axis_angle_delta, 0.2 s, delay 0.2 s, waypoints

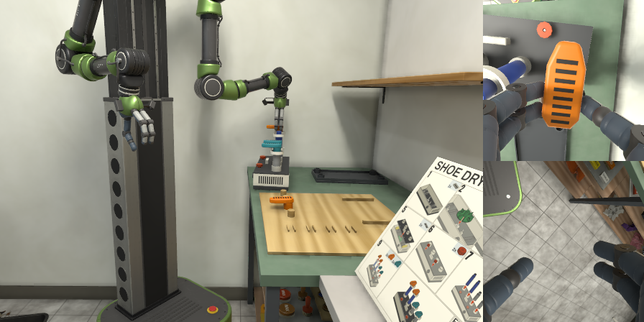R 198 -221 238, 37 0 -93, 93 0 37, 60, tips 0 -39 145, 12 38 146, -12 38 146. L 180 557 227, 0 -4 -100, -53 85 -3, 30, tips 0 22 144, 12 -24 146, -12 -25 146. Base. Camera 1068 -802 396, -62 76 -21, 77 64 1

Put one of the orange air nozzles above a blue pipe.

right position: 0.1 0.2 0.1; rotation: -0.84 0.54 -0.03 0.1; gripper: 5.9; thumb: 0.0 0.0 0.0; index: 0.0 0.0 0.0; middle: 0.0 0.0 0.0
left position: 0.0 0.1 1.6; rotation: -0.78 0.62 -0.10 0.6; gripper: 4.5; thumb: 0.0 1.1 0.1; index: 0.0 -0.9 0.0; middle: 0.0 -0.9 0.0
base: 0.0 0.0 0.0
